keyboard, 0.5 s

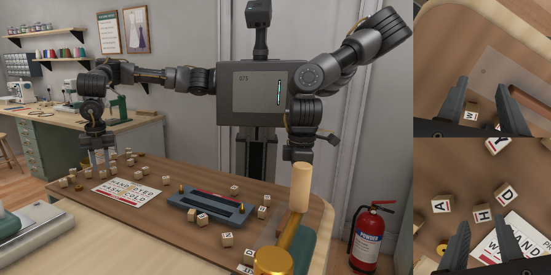R -388 368 844, -1 100 0, 93 1 37, 31. L 245 347 633, 0 100 0, -22 0 -98, 36. Base. Camera 433, -1 30 95, 100 2 0

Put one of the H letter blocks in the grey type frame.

R> f2
